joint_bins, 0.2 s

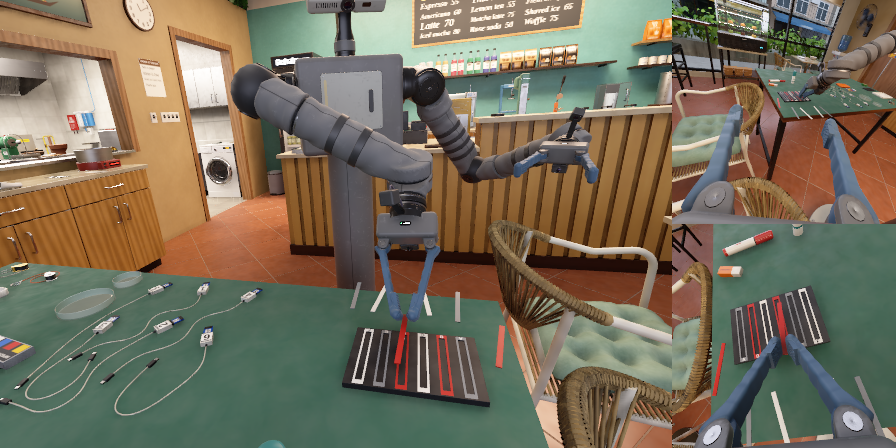R joints 89 5 -121 77 -150 82 94, 684 -46 44, 60 -24 -76, -45 -89 -7, 7. L joints -14 34 34 113 130 -81 146, 460 374 193, 67 -72 -18, -73 -68 3, 124. Camera 1108 -195 340, -94 11 -31, 14 99 -7

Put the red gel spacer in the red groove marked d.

126 132 129 128 127 119 126 12 128 128 128 128 128 128 128 255
